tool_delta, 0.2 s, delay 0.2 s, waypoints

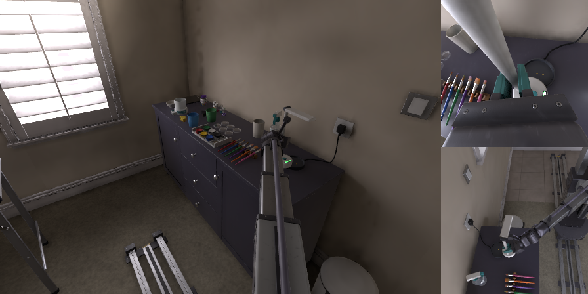R 300 515 919, 49 44 75, 84 0 -55, 16. Camera 662, 0 52 86, 100 0 0

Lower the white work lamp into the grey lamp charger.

R526534552497501500485
